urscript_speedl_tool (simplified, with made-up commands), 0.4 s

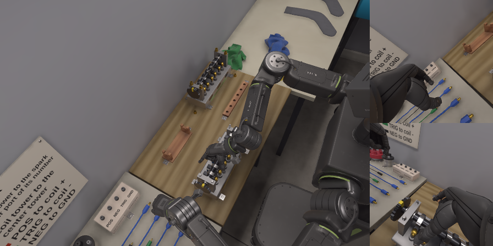R 6 937 420, -19 92 -34, -89 -2 45, 60, tips 13 -10 103, 13 88 104, 6 36 61, -9 34 52, -18 33 48. L -148 898 256, 0 100 1, 84 1 -54, 20, tips 13 -17 104, 13 -62 105, 6 -36 62, -9 -34 56, -18 -33 50. Base. Camera 1108, -8 83 55, 99 10 0

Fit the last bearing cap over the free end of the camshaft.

right: speedl(in_tool([-0.208, -0.021, -0.099, 0.12, -0.15, -0.32]), a=5)
right: rq_move(67)
right: set_thumb([0.000, 0.000, 0.000])
right: set_index([0.000, 0.000, 0.000])
right: set_middle([0.000, 0.000, 0.000])
right: set_ring([0.000, 0.000, 0.004])
right: set_little([-0.001, 0.000, 0.004])
left: speedl(in_tool([0.001, 0.000, 0.000, 0.00, 0.00, 0.00]), a=5)
left: rq_move(191)
left: set_thumb([0.000, 0.000, 0.000])
left: set_index([0.000, 0.000, 0.000])
left: set_middle([0.000, 0.000, 0.000])
left: set_ring([0.000, 0.000, 0.000])
left: set_little([0.000, 0.000, 0.000])
set_base([0.000, 0.000, 0.000])
